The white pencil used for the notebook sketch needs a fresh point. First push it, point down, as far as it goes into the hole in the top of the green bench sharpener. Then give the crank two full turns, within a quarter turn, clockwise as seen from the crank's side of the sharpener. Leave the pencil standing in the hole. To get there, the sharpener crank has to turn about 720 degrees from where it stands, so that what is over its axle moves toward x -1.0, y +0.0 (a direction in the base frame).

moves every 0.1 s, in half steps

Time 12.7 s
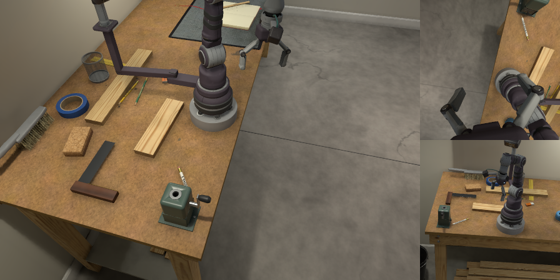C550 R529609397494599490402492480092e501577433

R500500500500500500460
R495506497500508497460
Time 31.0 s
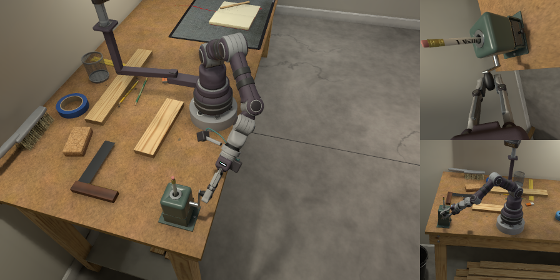C550 R495657336455568442519571568017e511596400

R513566546
R508578528
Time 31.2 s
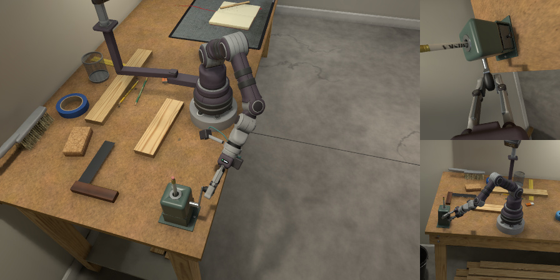C550 R497662342455568442519571568017e512596399

R502582506
R496580483
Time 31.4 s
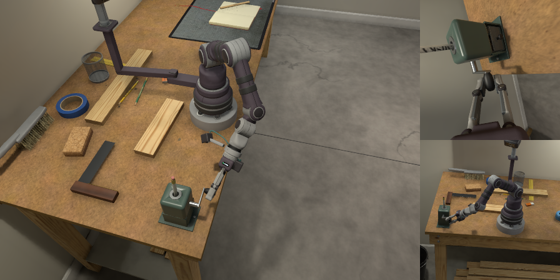C550 R497666343455568442519571568017e513600397

R490572464
R486556446
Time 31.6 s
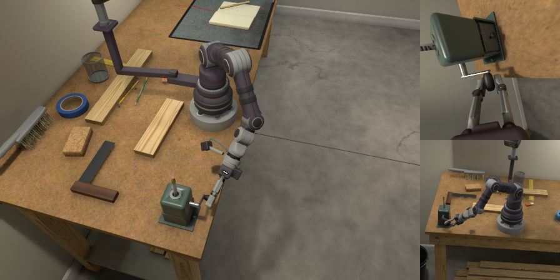C550 R496674341455568442519571568017e513605394

R481538435
R479516426
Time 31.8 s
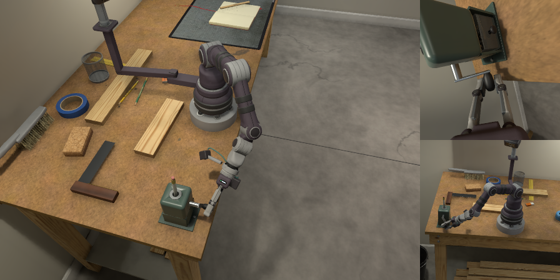C550 R495678336455568442519571568017e513611392

R479496423
R480472428
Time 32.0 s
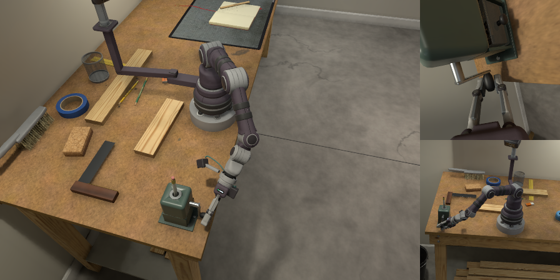C550 R493679330455568443520570568017e512615391

R482450436
R485432452
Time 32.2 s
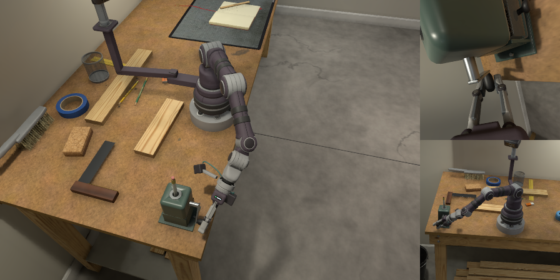C550 R492676325455568443520570568017e511618390

R491420471
R498416494
